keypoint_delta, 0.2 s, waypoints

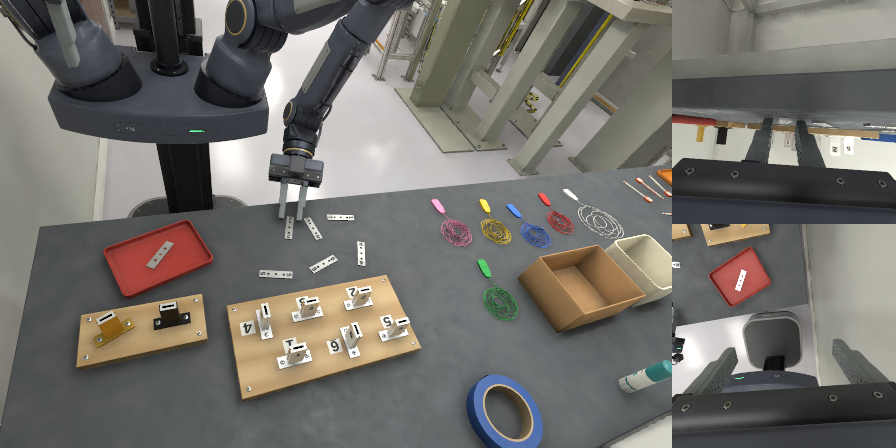R -335 257 433, 0 100 0, -97 0 -25, 110. L 20 560 512, 0 50 -87, 100 0 0, 25. Camera 575, 15 73 66, 98 -20 0

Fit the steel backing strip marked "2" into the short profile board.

R500500500 L501502500474500500524499501
